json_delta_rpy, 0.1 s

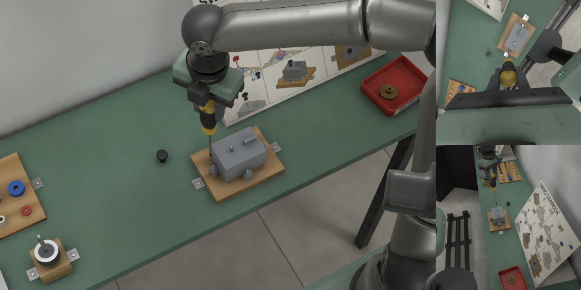R 452 153 260, 1 -2 -100, -83 -56 1, 31. Camera -165 480 1331, 44 -25 -86, -47 -88 1

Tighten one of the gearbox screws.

{"arm": {"position": {"x": -1.6, "y": -1.6, "z": -8.6}, "rotation": {"roll": 0.4, "pitch": 0.1, "yaw": 0.9}, "grip": 0.20}}
